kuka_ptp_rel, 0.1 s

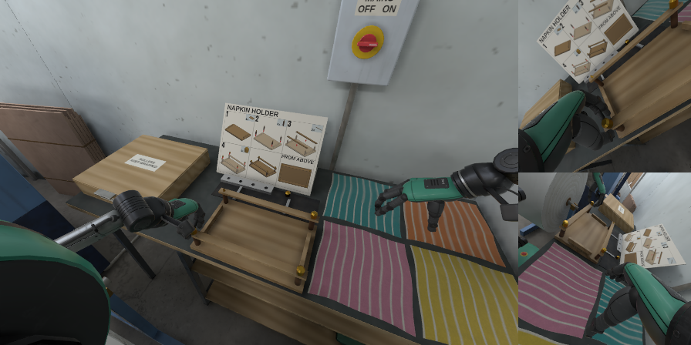R joints 48 32 -30 76 78 -89 -63, 533 -180 169, 1 0 -100, 9 100 0, 96, tips 15 -12 123, 21 106 124, 4 106 125, -13 107 122, -28 104 102. L joints -40 55 20 132 34 -56 29, 347 346 97, -1 3 -100, -100 0 1, 26, tips 15 -26 124, 24 -68 125, 6 -67 125, -10 -41 65, -22 -40 59. Torso joints 336. Base. Head 22 38. Camera 99 32 602, 70 30 -65, 37 -93 -2

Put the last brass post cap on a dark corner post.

L: PTP_REL {A1 -0.11, A2 0.06, A3 0.52, A4 0.32, A5 0.38, A6 -0.38, A7 -0.07}
L: GRIP(25.9)
L: SET_ring({ring_x 0.0, ring_y 1.0, ring_z 0.7})
